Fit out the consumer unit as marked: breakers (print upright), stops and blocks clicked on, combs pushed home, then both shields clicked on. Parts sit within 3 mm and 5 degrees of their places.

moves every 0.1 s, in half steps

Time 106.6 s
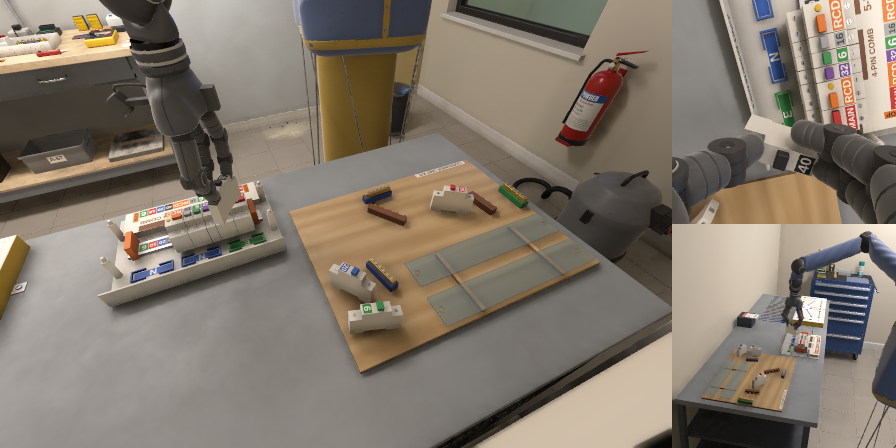C546 R443574352500600502485498599028t500473676i515515675m485533679e376447427

R382496507501450503500i500501501
R381496509502452501500m500482495e439524551
R391502508502460501500e443534546
R409514506500470500500e459530532
R442522504499480502500m500483496e480518515
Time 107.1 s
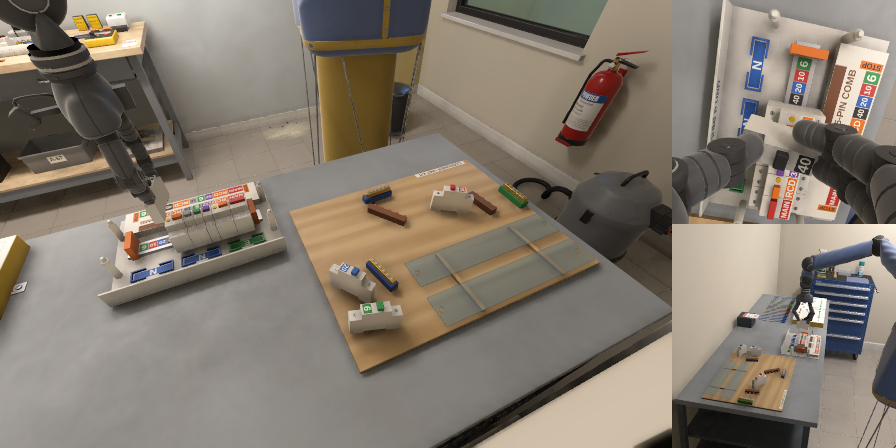C546 R413576353500600502448498585029t500473676i515516676m485533679e361452440

R472528503501488503500
R492522502501494503500t500509498
hold
R502498504
Rt500509497i500501500m500486496
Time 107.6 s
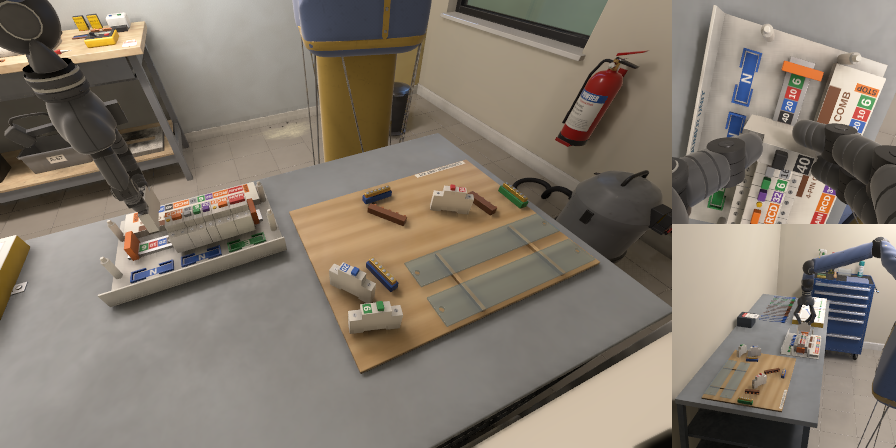C546 R409581354499600502443497582030t500472677i515516676m485532679e360454440

Rt500508497i500502500
R501502503498498499500t500507498m500488497
R498514506498496496500i500502500e479538510
R497530508498498496500t500510497i500499500m500484496e473554511
R498546506t500512496i500497499m500483495e489542498
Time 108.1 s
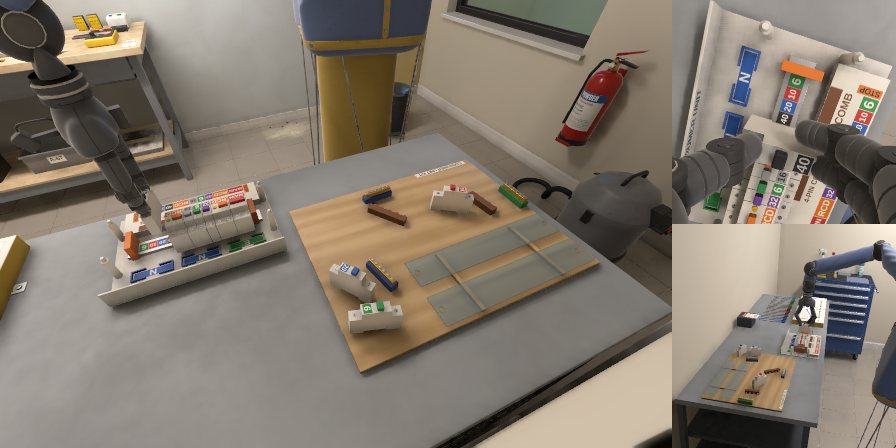C546 R408585354501600501442500581031t500472677i515518676m485532679e357460442

R503552502498500499500m500482495
R506550502
R505540503e494544494
R504528505e492544497
R501520506e494534498
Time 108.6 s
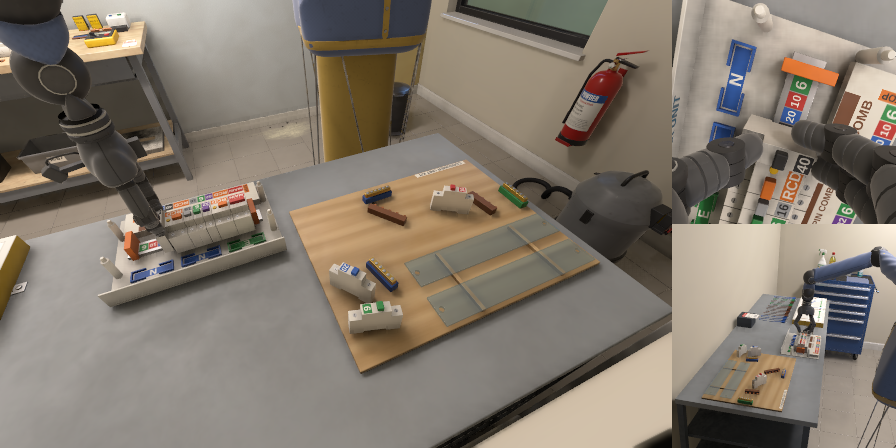C546 R408598355501600501442500581029t500472676i515515675m485532679e356468440

R503514502e502518494
R504510501
R503510502m500484496
R502514501
R501518503t500512497i500499500m500482496
